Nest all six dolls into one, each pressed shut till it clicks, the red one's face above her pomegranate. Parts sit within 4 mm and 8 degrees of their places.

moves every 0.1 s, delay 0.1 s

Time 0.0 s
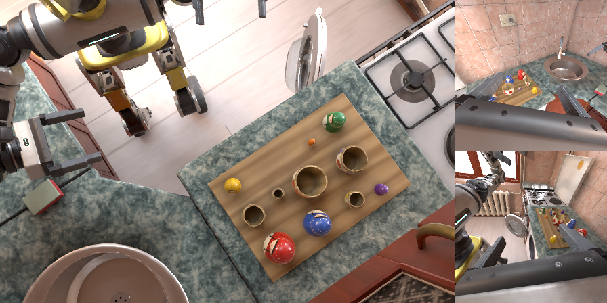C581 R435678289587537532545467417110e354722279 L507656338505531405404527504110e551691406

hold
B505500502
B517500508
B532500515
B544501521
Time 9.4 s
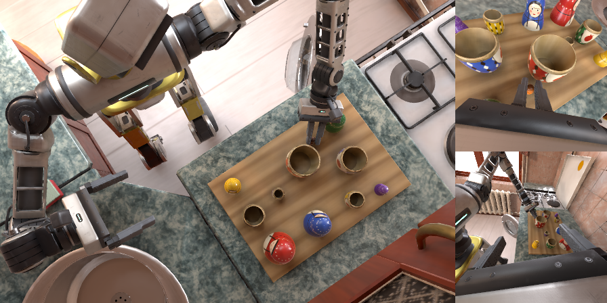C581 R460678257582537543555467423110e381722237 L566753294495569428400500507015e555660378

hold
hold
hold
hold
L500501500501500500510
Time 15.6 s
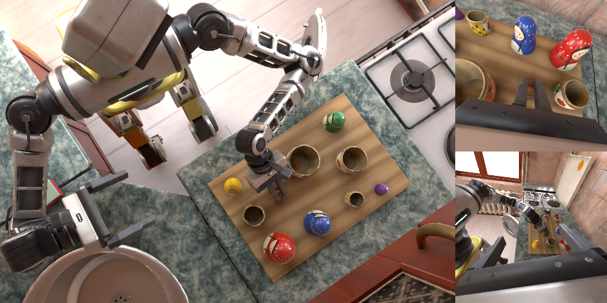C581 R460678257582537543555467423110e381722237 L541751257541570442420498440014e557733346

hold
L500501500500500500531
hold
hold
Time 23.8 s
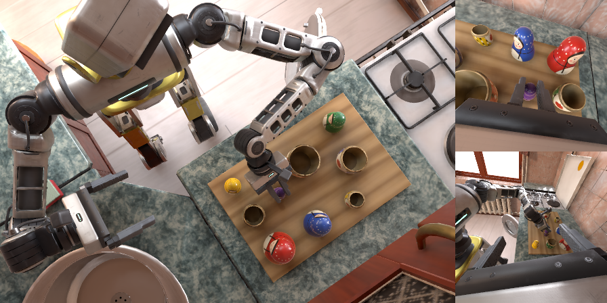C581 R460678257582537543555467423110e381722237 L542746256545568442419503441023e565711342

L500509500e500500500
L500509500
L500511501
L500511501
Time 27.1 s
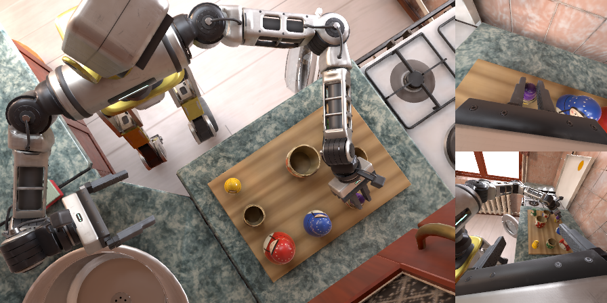C581 R460678257582537543555467423110e381722237 L597745251548567443423502436023e567705354

L500506500
hold
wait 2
L500501501500500500532
hold
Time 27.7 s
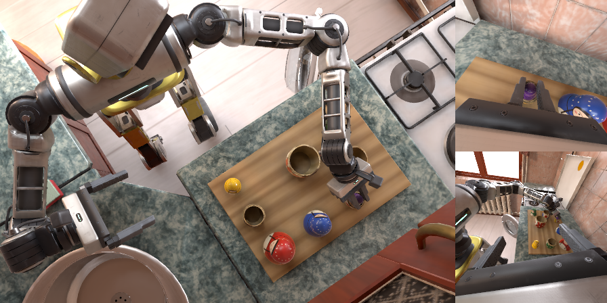C581 R460678257582537543555467423110e381722237 L597747251548567443423502436023e567706354

L500500500
hold
hold
L500500500
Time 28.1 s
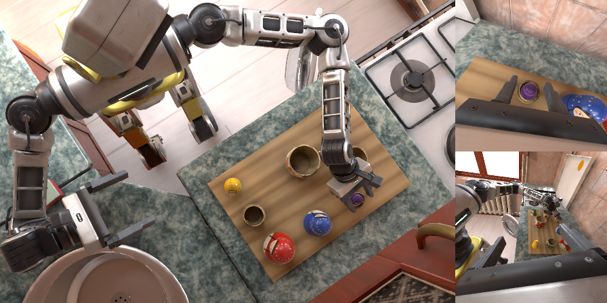C581 R460678257582537543555467423110e381722237 L597747251548567443423502436055e567706354

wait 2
L495489504
L487478508
L472476510500499500500
L458482511
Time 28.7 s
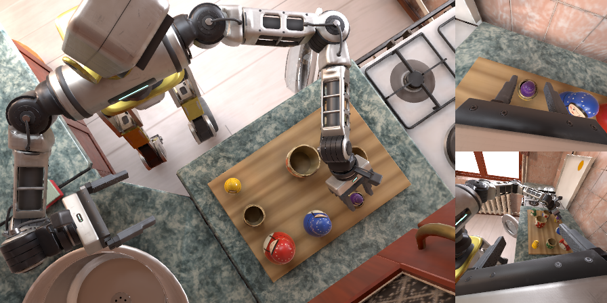C581 R460678257582537543555467423110e381722237 L594742253548567443423502436055e567705356

L451488510500499500500
L449493509500498500500e500498495
L448496508e500499489
L447498507500499501500e500502485
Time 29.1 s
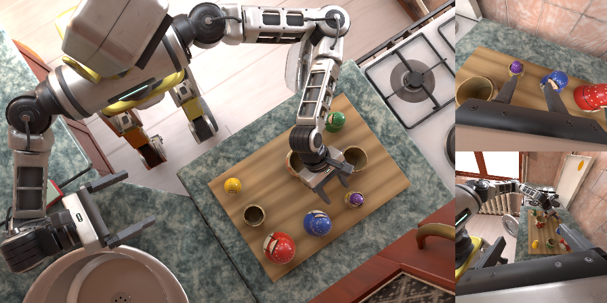C581 R460678257582537543555467423110e381722237 L574736258550567444424502435055e567703357

L447500506500499501500e499505478
L448502505500498500500e498507471
L448504500e495508461
L449505495500499501500
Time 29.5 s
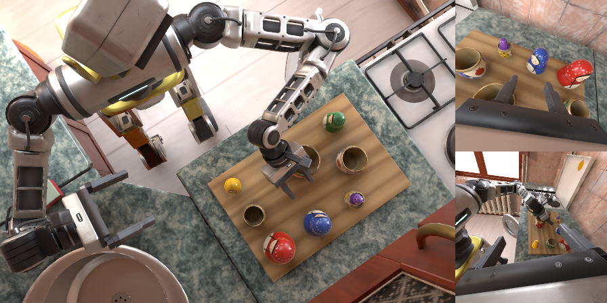C581 R460678257582537543555467423110e381722237 L550736261551566445426501433055e567705348

L449505492500499501500e486508449
L448507493500499501500e482497446
L448508497500499500500e481485447
L451508503500499500500e476482450
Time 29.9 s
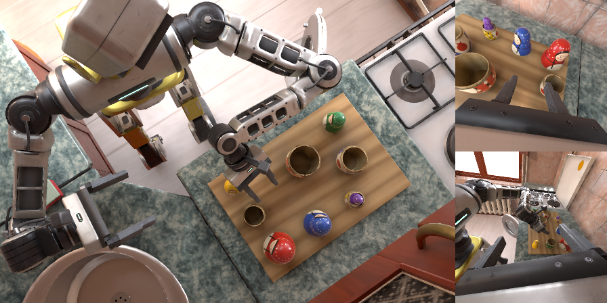C581 R460678257582537543555467423110e381721237 L527738259551567446427500432055e561707326

L460507510e478485462
L469507516500499501500e481487472
L479507515e485487480
L488506510e490489488
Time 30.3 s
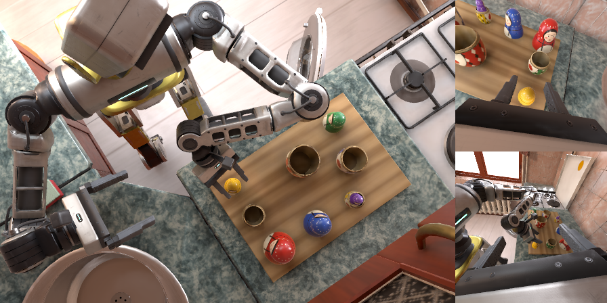C581 R460678257582537543555467423110e381721237 L509742263552566446428500431055e551700309

L495504505e496494495
hold
hold
L500500500
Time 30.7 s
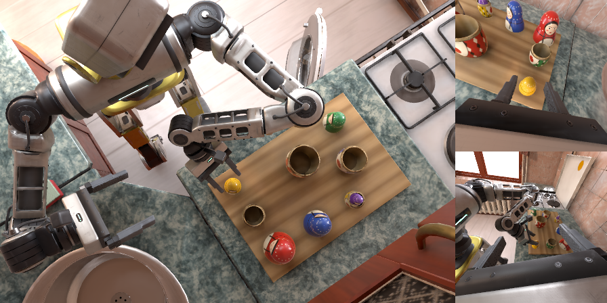C581 R460678257582537543555467423110e381722237 L506743266552567446428500431055e548697306

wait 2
L503509498500499500500e500498500
L506518495e499493499
L506519493e500492499
L506517495e498494499
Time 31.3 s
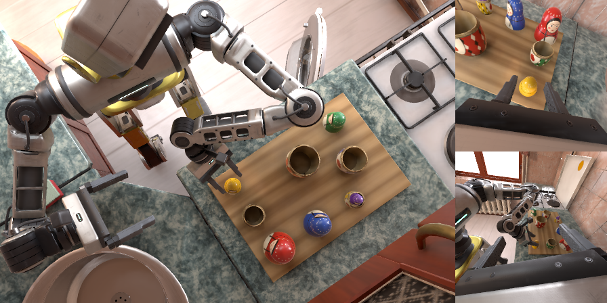C581 R460678257582537543555467423110e381722237 L507747265552567447429500430055e548696305

L505513496e497493498
L503509497e498493498
hold
L500501500
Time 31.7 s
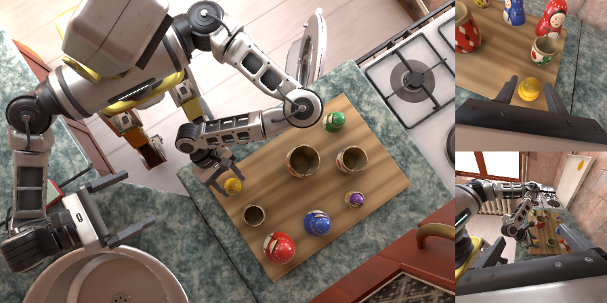C581 R460678257582537543555467423110e381722237 L509753263552567447429500430055e547693305

hold
hold
hold
L500500500500500500460
L500500500500500500460
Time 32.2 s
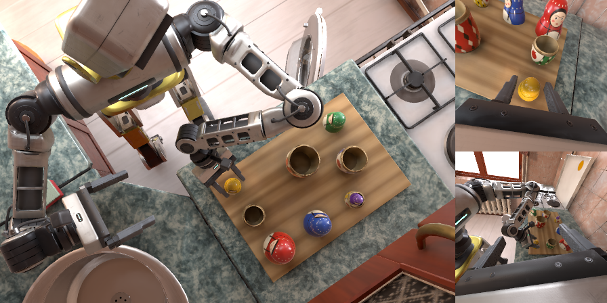C581 R460678257582537543555467423110e381722237 L509754263552567447429500430054e547693305

L500500500500500500460
hold
L501497499e499495500
L501489497e499483500
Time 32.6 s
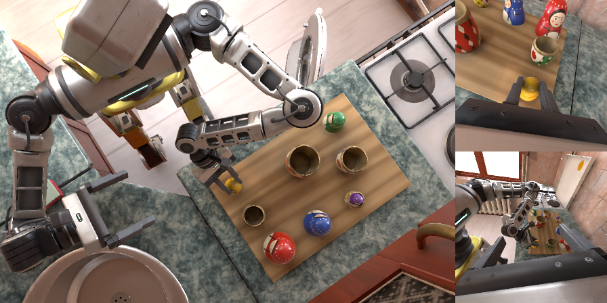C581 R460678257582537543555467423110e381722237 L509753263552567447429500430033e547693305

L506477494e502473506
L514466492e509470517
L524462492
L532464494
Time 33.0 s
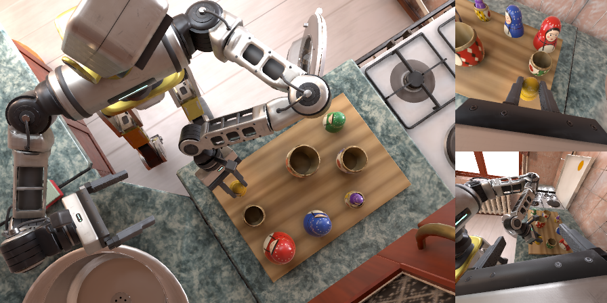C581 R460678257583537543555467423110e381722237 L514742260552567447429500430033e549683308

L539470498
L543477502
L545482502
L546486499
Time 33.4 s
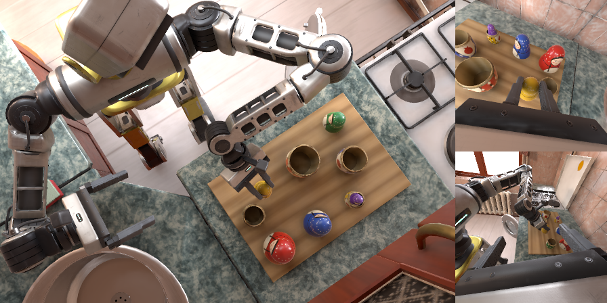C581 R460678257582537543555467423110e381722237 L531730260552567447428500430033e559677327

L548491497
L548495496
L549497495
L549500495
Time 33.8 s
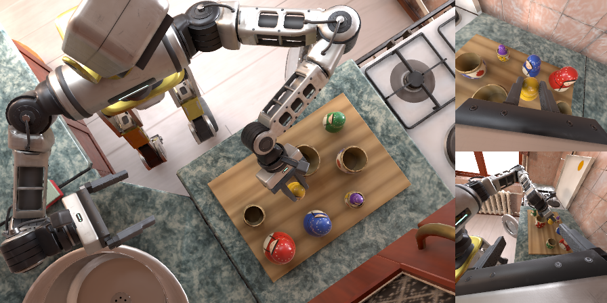C581 R460678257582537543555467423110e381722237 L553726258552567447429500430033e565680344

L548502495500499499500e503506518
L548504495e502504514
L548506494e501504509
L548509495
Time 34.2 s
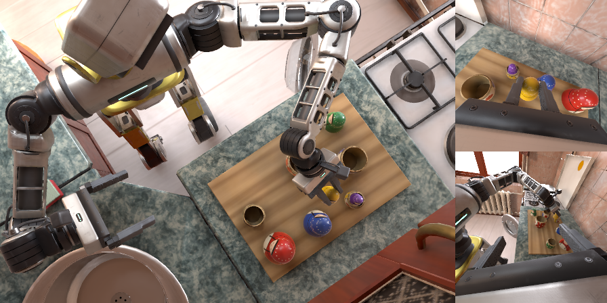C581 R460678257582537543555467423110e381722237 L574727255553567447429500430033e567683352

L543509495
L535510496
L526510497
L518508498
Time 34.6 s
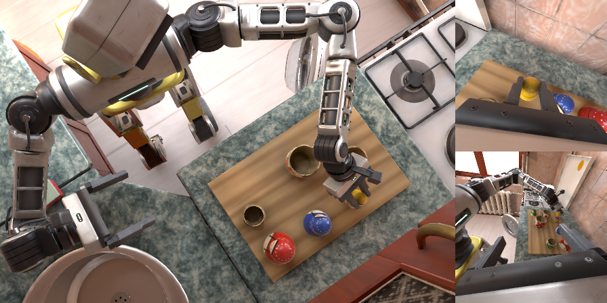C581 R460678257582537543555467423110e381722237 L592732252553567447429500429033e567685353

L510506499
hold
hold
hold
hold
